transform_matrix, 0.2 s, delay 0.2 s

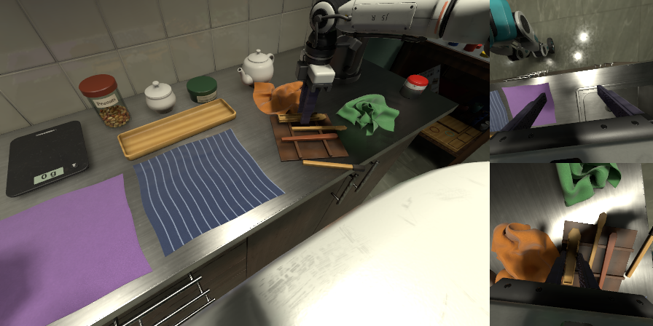R 491 -469 935, 0 0 -100, -89 46 0, 28. L 312 435 1160, 0 0 -100, 0 100 0, 128. Base. Head -32 50. Camera 135 -41 1346, 54 -34 -77, -53 -85 0
right matrix: -0.462 -0.887 0.000 0.491 -0.887 0.462 0.001 -0.469 -0.001 0.000 -1.000 0.935; gripper: 0.028
left matrix: -1.000 -0.001 0.000 0.312 -0.001 1.000 0.000 0.435 0.000 0.000 -1.000 1.160; gripper: 0.128
base: 0.000 0.000 0.000
head: -0.560 0.874

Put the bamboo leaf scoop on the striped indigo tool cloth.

right matrix: -0.462 -0.887 0.001 0.491 -0.887 0.462 0.001 -0.469 -0.002 0.000 -1.000 0.943; gripper: 0.023
head: -0.558 0.873
